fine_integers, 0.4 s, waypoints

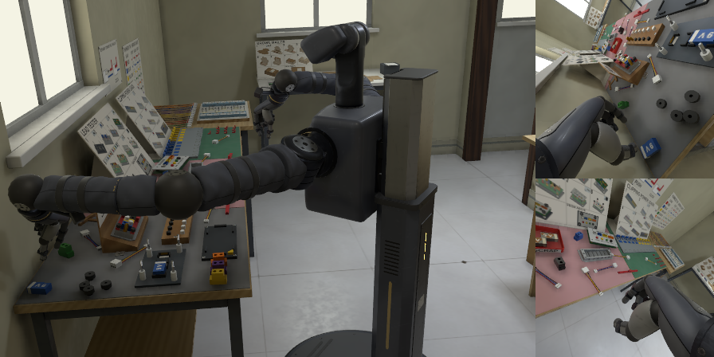R 489 -228 173, 0 0 -100, 96 -26 0, 18, tips 14 24 124, 15 70 126, 6 43 74, -10 40 66, -22 39 60. L 504 615 103, 31 14 -94, -43 90 -1, 25, tips 15 -19 124, 15 -75 125, 7 -43 74, -10 -40 66, -21 -39 60. Base. Camera -541 1193 659, 55 -76 -35, -82 -57 -4
48914,-22762,17278,24975,19056,31,1801,1449,2381,12400,1498,7046,12554,610,4318,7374,-955,4046,6556,-2157,3909,5962,50449,61464,10294,-6209,27309,1001,2531,1482,-1879,12404,1537,-7474,12539,662,-4346,7434,-984,-3989,6602,-2109,-3899,5961,0,0,0

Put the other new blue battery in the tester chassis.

48916,-22758,17277,24974,19060,24,1820,1472,2434,12405,1486,6937,12547,621,4267,7320,-957,4056,6550,-2143,3910,5967,52552,64668,3555,-6291,27276,1131,2550,1493,-1857,12405,1540,-7480,12537,661,-4347,7444,-997,-4040,6539,-2082,-3890,5963,-4,0,3
